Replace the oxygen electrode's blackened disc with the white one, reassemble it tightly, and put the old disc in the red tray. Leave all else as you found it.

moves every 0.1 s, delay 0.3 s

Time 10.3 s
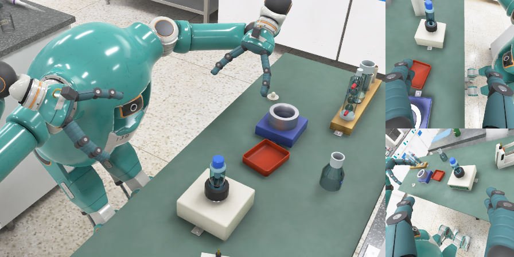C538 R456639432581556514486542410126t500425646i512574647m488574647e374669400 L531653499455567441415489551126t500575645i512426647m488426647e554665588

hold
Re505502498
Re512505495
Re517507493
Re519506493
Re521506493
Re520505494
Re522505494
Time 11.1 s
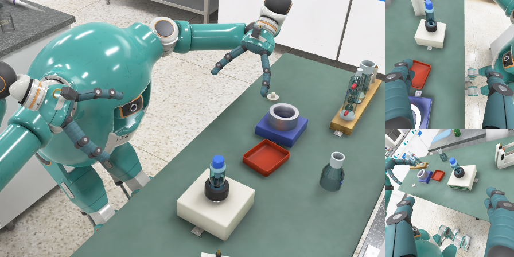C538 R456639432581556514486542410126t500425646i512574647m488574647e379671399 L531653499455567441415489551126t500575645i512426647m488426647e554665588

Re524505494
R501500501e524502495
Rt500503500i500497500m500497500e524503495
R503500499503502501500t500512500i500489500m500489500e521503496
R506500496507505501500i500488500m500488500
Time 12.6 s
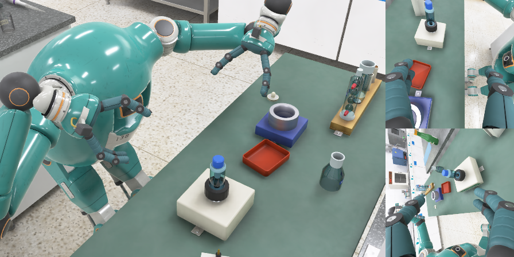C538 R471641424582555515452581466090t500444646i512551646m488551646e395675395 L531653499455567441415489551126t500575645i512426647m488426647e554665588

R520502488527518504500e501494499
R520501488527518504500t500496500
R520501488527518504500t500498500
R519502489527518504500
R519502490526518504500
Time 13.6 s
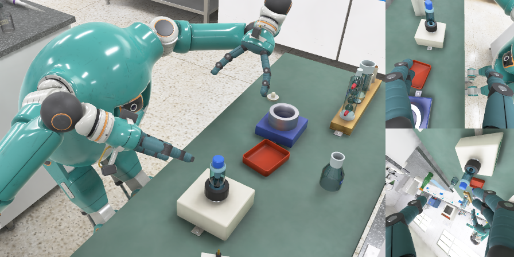C538 R493642412582555514455546577085t500448646i512550647m488550647e393665394 L531653499455567441415489551126t500575645i512426647m488426647e554665588

R515503507512514512500e531488495 Le500501501
R516506510510516515500e549499493 Le500501501
R518505515508517517500e559496496 Le500499502
R519505520507519519500
R519505524505521522500e564478509 Le500500501
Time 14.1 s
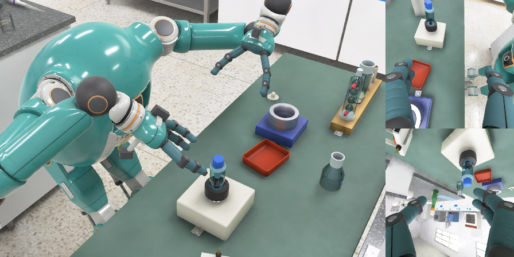C538 R502645415572569509478511597085t500448646i512550647m488550647e400650393 L531653499455567441415489551126t500575645i512426647m488426647e554665588

R519507525503523522500e556467515
R518511523502524522500e547465519
R514520517504525521500e535472518
R509532510507525519500e521481513
R505539504509525516500e512490508
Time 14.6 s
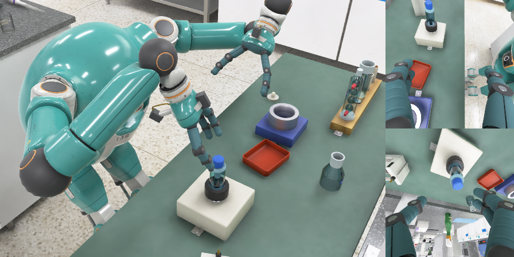C538 R511649426541591494515499599085t500448646i512550647m488550647e433641396 L531653499455567441415489551126t500575645i512426647m488426647e554664589

R502540500509523514500e508495505
R501535499507518512500e506496504
R501524499505512508500e505498503
R500514500503507504500
R500506500501503502500
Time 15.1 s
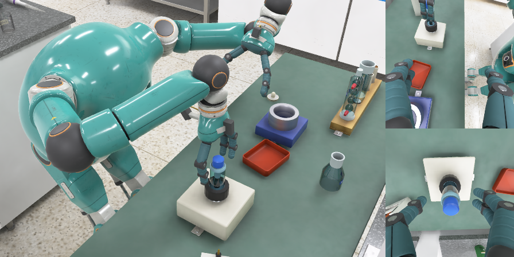C538 R514667430506600497557499582085t500448646i512550647m488550647e445631403 L531653499455567441415489551126t500575645i512426647m488426647e554664589

hold
hold
R501505500t500506500i500496500m500496500
R503510499500500499500t500507500i500495500m500495500
R503513499t500506500
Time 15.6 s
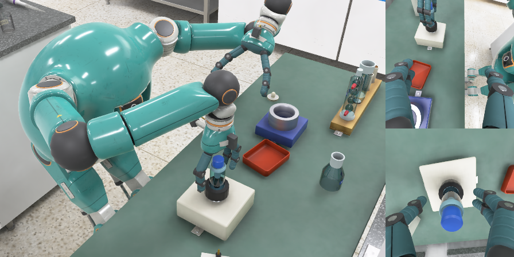C538 R514672430500600500565500576085t500448646i512550647m488550647e447631404 L531653499455567441415489551126t500575645i512426647m488426647e554665588

R502514500t500502500i500495500m500495500
R501514500i500495500m500495500
R500512500t500501500i500495500m500495500
R500509500t500502500i500495500m500495500
R500506500t500503500i500495500m500495500
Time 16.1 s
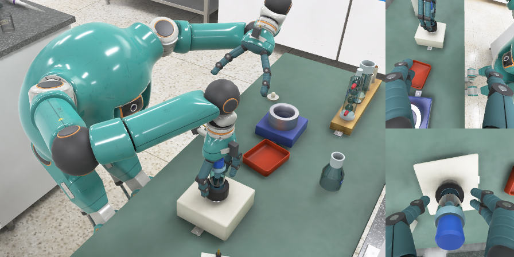C538 R515678430500600500565500576074t500454646i512545647m488545647e447633404 L531653499455567441415489551126t500575645i512426647m488426647e554665589

Rt500505500i500495500m500495500
Rt500505500i500495500m500495500
Rt500505500i500495500m500495500
R500500500500499500500t500505500i500495500m500495500
R500500500500497500500t500505500i500495500m500495500
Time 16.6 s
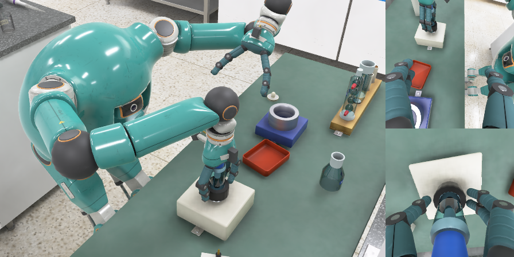C538 R515682429500600500565500576063t500458646i512538647m488538647e447635403 L531653499455567441415489551126t500575645i512426647m488426647e554665589

R500500500500494500500t500505500i500495500m500495500
R500500500500485500500t500501500i500499500m500501500
R500500500500474500500t500513497i500490498m500490498
R500500500500461500500t500527492i500480495m500480495
R500500500500452500500t500536486i500471491m500472491
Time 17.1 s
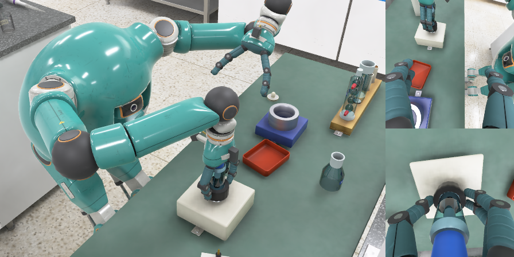C538 R516682430501600500559500581053t500463646i512533647m488533647e447635403 L531653499455567441415489551126t500575645i512426647m488426647e554665589

R500500500500448500500t500534487
R500499500500447500500t500535487i500470491m500472491e500500500
R500499500500447500500
R500499500500448499500
R500499500500448499500
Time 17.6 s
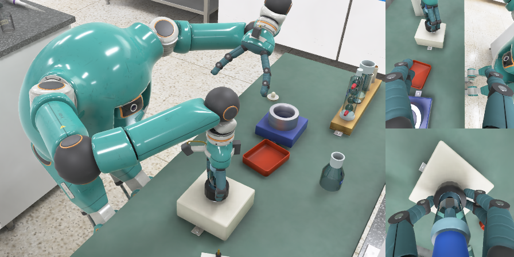C538 R516682429500600500482500598048t500466645i512532646m488532646e448638403 L531653499455567441415489551126t500575645i512426647m488426647e554665588

R500499500500447500500
R500499500500448500500
R500499500500448500500
R500499500500448499500
R500499500500448499500e500500500
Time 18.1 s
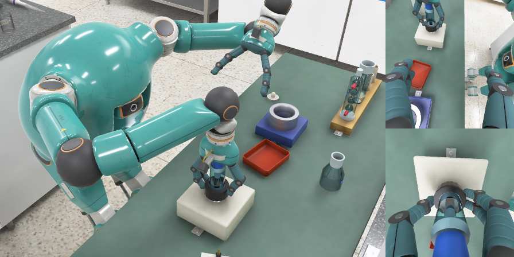C538 R516682429500600500408500539048t500466645i512532646m488532646e448640402 L531653499455567441415489551126t500575645i512426647m488426647e554664589

R500499500500448500500
R500499500500448500500
R500499499501447499500
R500499500501447499500
R500499500500448500500
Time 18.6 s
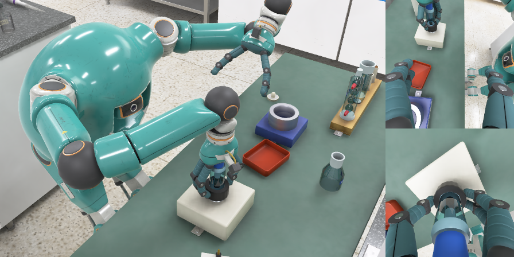C538 R515682430500600500416500446048t500466645i512532646m488532646e449641402 L531653499455567441415489551126t500575645i512426647m488426647e554665588

R501499500500448500500e498493501
R501499500501448499500
R500500500501448499500
R500499500500448500500e500501500
R501499500500448500500
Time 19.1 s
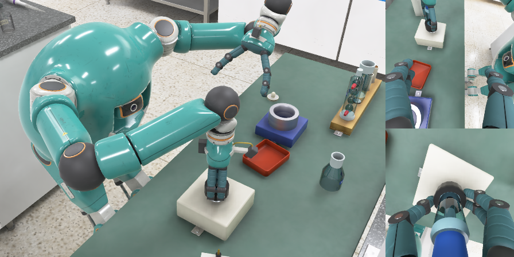C538 R515682429500600499499499400048t500466645i512531646m488531646e449642402 L531653499455567441415489551126t500575645i512426647m488426647e554664589

R501499500501448500500
R501499500501447500500e499500500
R501500500501447500500e499493501
R501500500500449500500
R500499500500457500500
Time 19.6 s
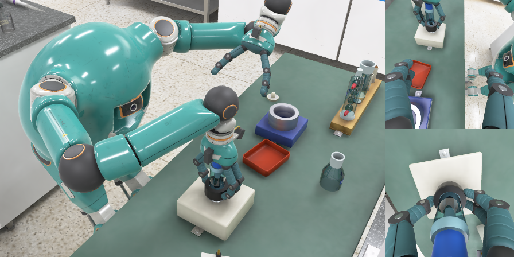C538 R515682429501600500582499443048t500466645i512531646m488531646e449643402 L531653499455567441415489551126t500575645i512426647m488426647e554664589

R500500500500468500500
R501500500500482500500
hold
hold
R501500500500500501500
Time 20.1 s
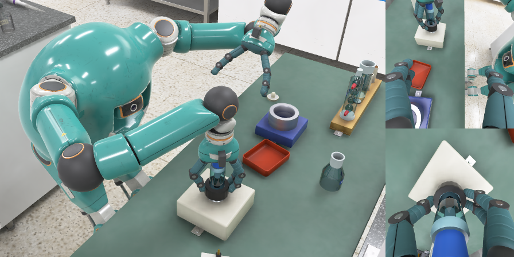C538 R515682429501600500599499517048t500466645i512531646m488531646e448643402 L531653499455567441415489551126t500575645i512426647m488426647e554664589

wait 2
Rt500527492i500478494m500479495
R500500500500501500500t500509499i500492499m500493499
R500500500500502500500t500499500i500501500m500501500
R500500500500504500500t500498500i500502500m500502500
R500500500500513500500t500497500i500503500m500503500
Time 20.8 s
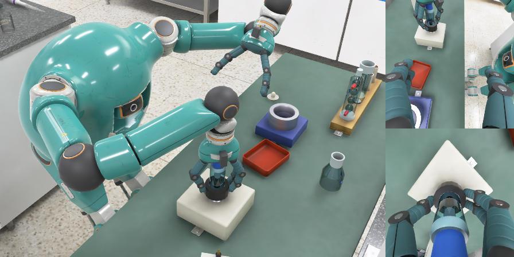C538 R515682429500600500598500519048t500466645i512531646m488531646e449643402 L531653499455567441415489551126t500575645i512426647m488426647e554664589

R500500500500525501500t500497500i500504500m500504500e499494501
R500500500500538501500t500495500i500507500m500506500
R500500500500547500500
R500500500500551500500t500498500i500504500
R500500500500552500500i500501500
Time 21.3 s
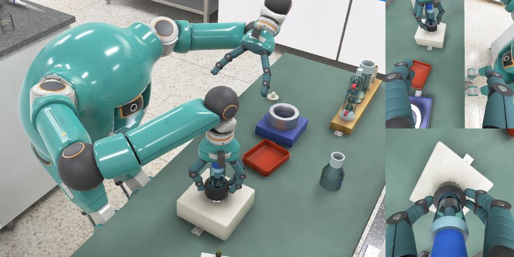C538 R516682429500600500600500499056t500462645i512535647m488535646e449642402 L531653499455567441415489551126t500575645i512426647m488426647e554665589

R500500500500552500500
R500500500500552500500e499493501
R500500500500552500500
R500500500500552500500
R500500500500552501500
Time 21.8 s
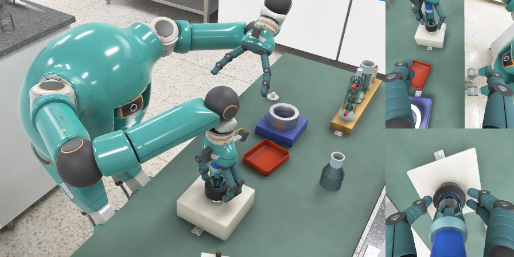C538 R516682429501600500558500419064t500459645i512540647m488539646e448640402 L531653499455567441415489551126t500575645i512426647m488426647e554665588

R500500500500553501500
R500500500500553500500
R500500500499552500500e498493501
R499500500499552500500
R500500500500552500500
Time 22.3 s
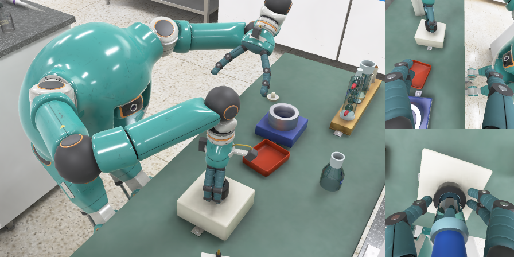C538 R516682429500600500464500407064t500459645i512540647m488539646e448638403 L531653499455567441415489551126t500575645i512426647m488426647e554664589

R500500500500552500500
R500500500500552500500
R500500500500552500500e498494501
R500500500500552500500
R500499500500552500500
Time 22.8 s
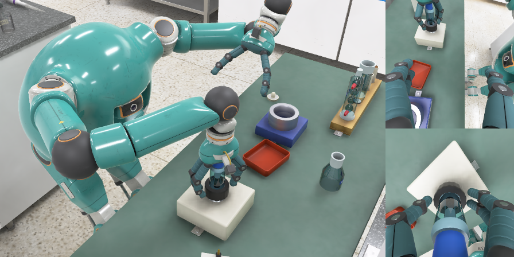C538 R516682429501600500402500478064t500459645i512540647m488539646e447635403 L531653499455567441415489551126t500575645i512426647m488426647e554664589

R500500500500552501500
R500500500500553501500e499493502
R500500500500551500500
R500500500500543500500
R500500500500532500500
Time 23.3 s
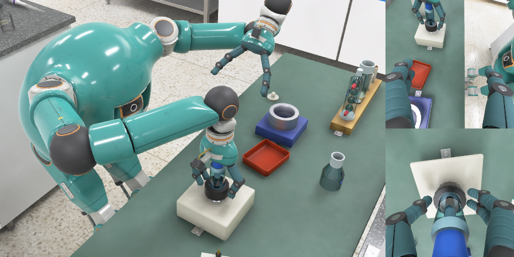C538 R516682429500600500427500569064t500459645i512540647m488539646e446633404 L531653499455567441415489551126t500575645i512426647m488426647e554664589

R500500500500518500500
hold
R500500500500501500500
hold
hold
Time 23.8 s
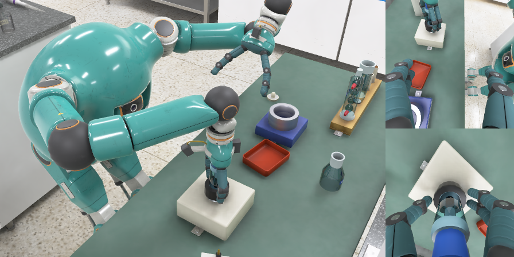C538 R516682429500600500488500599064t500459645i512540647m488539646e446630404 L531653499455567441415489551126t500575645i512426647m488426647e554664589

R500500500500499500500t500504500i500496500m500496500
Rt500505500i500495500m500495500
R500500500500497500500i500495500
R500500500500494500500t500505500i500495500m500495500
R500500500500485500500t500505500i500495500m500495500
R500500500500474500500i500495500m500495500
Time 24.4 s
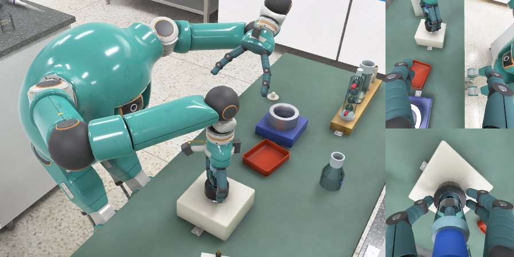C538 R516682430501600500488500599057t500462645i512537647m488536646e446630404 L531653499455567441415489551126t500575645i512426647m488426647e554664589

R500500500500461500500t500501500i500499500m500499500e501501500
R500500500500452500500t500514497i500490498m500490498
R500500500500449500500t500527492i500480495m500480495
R500500500500448500500t500536486i500472491m500472491
R500500500500448500500m500473492
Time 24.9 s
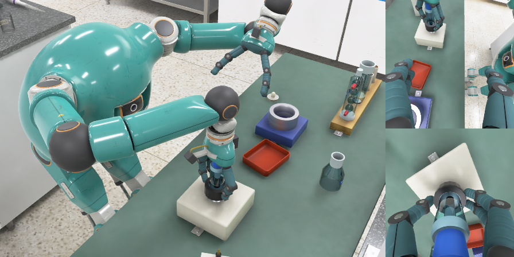C538 R516682429500600500443500582052t500464645i512534647m488533647e446631404 L531653499455567441415489551126t500575645i512426647m488426647e554664589

R500500500500448500500t500535486i500471491m500471491e500503499
R499499500501447500500
R499499500501448499500
R500500500500448499500
R500499499500448499500
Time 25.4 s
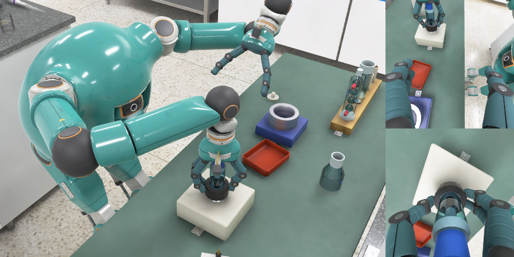C538 R516682430500600500400500499048t500467645i512532646m488532646e447634403 L531653499455567441415489551126t500575645i512426647m488426647e554664589

R500499499500448500500e501502500
R500500499500448500500
R500500499500448499500
R500500499501447499500
R500499499501447500500
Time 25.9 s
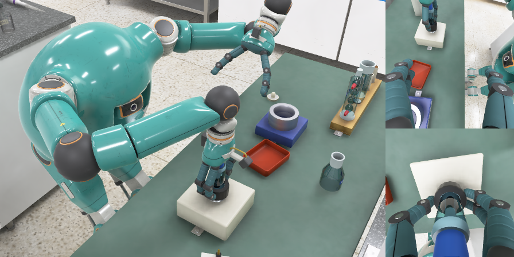C538 R516682430500600500446500416048t500467645i512532646m488532646e448637403 L531653499455567441415489551126t500575645i512426647m488426647e554664589

R500500499500448500500e500500500
R500500499500448499500
R501499499501448500500
R501500499501448500500
R501500499501448500500
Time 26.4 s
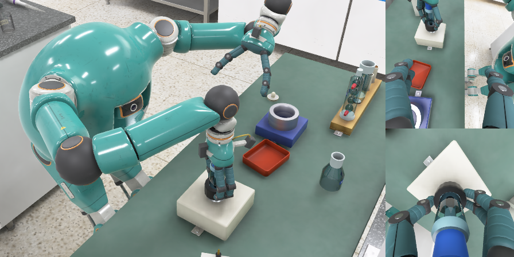C538 R515681430500600499540499408048t500467645i512532646m488532646e448639403 L531653499455567441415489551126t500575645i512426647m488426647e554664589

R501500500500448500500
R501500500500450500500
R501500500501457500500e500501500
R501500500501467500500
R501500500500481500500
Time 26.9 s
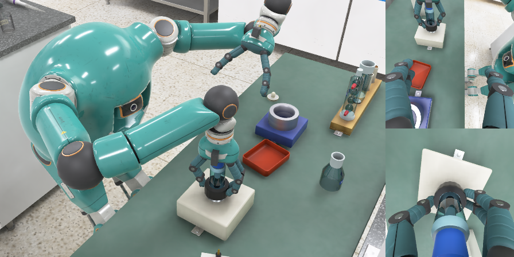C538 R515681429501600499598499482048t500467645i512532646m488532646e448642402 L531653499455567441415489551126t500575645i512426647m488426647e554664589

hold
hold
Rt500527491i500479494m500478494
Rt500510498i500492499m500492499
R501500500500502501500t500499500i500501500m500501500
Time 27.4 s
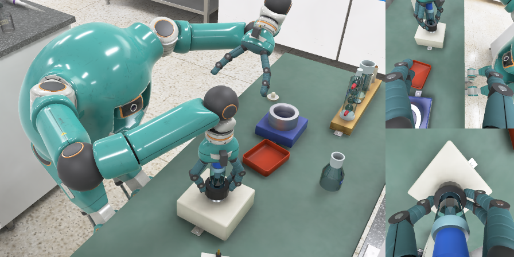C538 R515681429501600500597499522048t500467645i512532646m488532646e448642402 L531653499455567441415489551126t500575645i512426647m488426647e554665588

R501500500500505501500t500498500i500502500m500502500
R500500500500513500500t500498500i500503500m500503500
R500500500500524500500t500497500i500504500m500504500
R500500501500538500500t500495500i500507500m500506500
R500500501500548500500t500494500
R500500500500551500500t500498500i500503500e497494500
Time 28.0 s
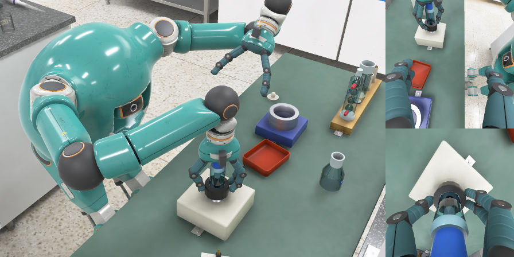C538 R515681429501600500600499508055t500463645i512535646m488534646e449642402 L531653499455567441415489551126t500575645i512426647m488426647e554665588

R500500499500552501500
R500500500500553501500
R500500500500553500500
R500499500499552500500
R499500500500553500500e499493501
